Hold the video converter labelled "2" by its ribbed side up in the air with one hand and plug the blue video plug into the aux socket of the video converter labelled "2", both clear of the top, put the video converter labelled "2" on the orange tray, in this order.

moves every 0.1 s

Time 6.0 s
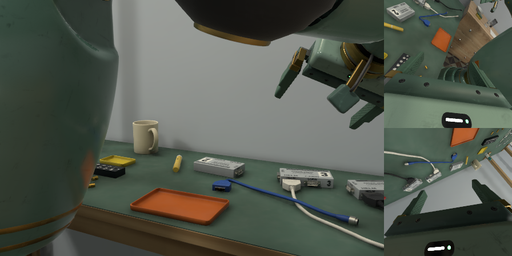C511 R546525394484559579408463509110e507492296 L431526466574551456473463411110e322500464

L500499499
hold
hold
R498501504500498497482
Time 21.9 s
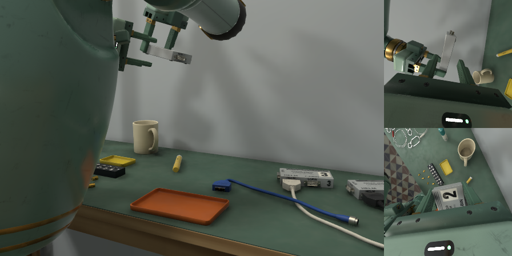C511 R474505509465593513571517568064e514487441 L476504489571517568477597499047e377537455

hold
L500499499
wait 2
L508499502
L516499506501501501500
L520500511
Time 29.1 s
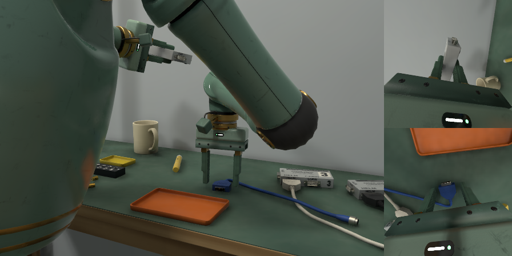C511 R516578460498600495405500532058e535529393 L487506497571518568476597500023e385533460

R500505500500501500500e495505498
R500505500
R500505499
R499504499
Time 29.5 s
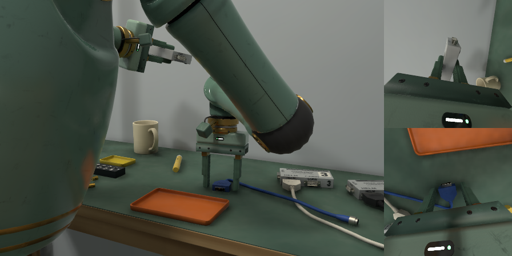C511 R516581460498600495406500533058e533531393 L487506497571518568476597500023e385533460

R499503499
hold
R500500500
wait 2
R500499500500501500460
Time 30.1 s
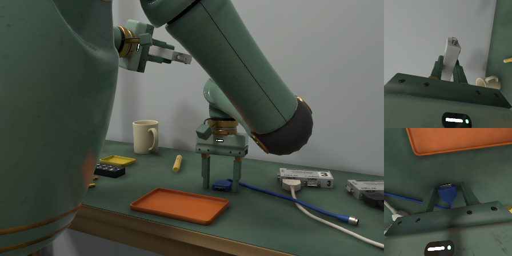C511 R516581460498600495405500533058e533531392 L487506497571518568476597500023e385533460

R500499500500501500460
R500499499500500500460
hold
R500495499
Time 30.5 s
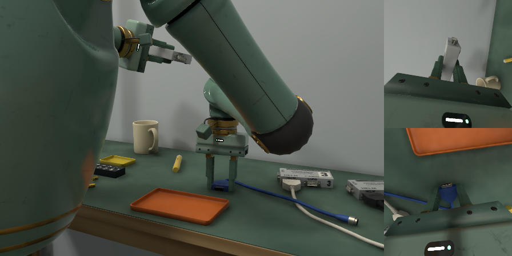C511 R516581460498600495406500533039e533531392 L487506497571518568476597500023e385533460

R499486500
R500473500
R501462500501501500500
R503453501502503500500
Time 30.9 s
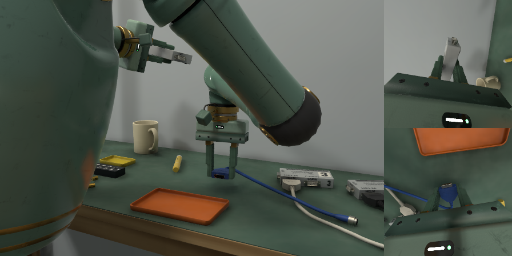C511 R516572460498600496406500534040e537527394 L487506497571518568476597500023e385533460

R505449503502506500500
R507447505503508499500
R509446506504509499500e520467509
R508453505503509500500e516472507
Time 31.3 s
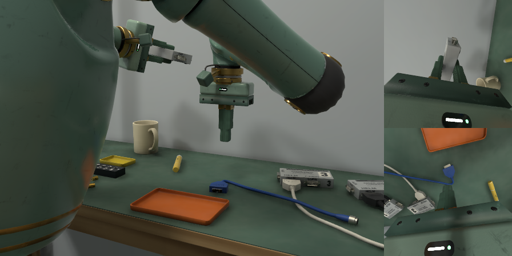C511 R518553462499600500409499541000e546514397 L487506497571518568476597500023e384532460

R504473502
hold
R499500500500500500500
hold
